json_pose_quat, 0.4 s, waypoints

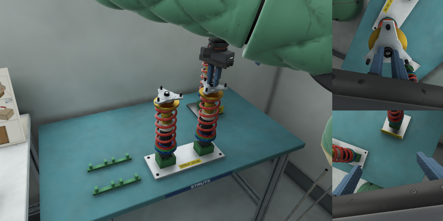R 635 -67 384, 39 31 -87, 61 -79 0, 110. L 560 192 346, 0 0 -100, 90 43 0, 16. Camera -136 605 744, 79 -27 -55, -31 -95 2
{"right": {"position": [0.635, -0.067, 0.384], "rotation": [0.086, -0.914, -0.314, -0.243], "gripper": 0.110}, "left": {"position": [0.560, 0.192, 0.346], "rotation": [0.002, -0.534, -0.845, -0.001], "gripper": 0.016}}

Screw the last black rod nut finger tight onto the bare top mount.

{"left": {"position": [0.560, 0.193, 0.347], "rotation": [0.002, -0.523, -0.852, 0.000], "gripper": 0.028}}
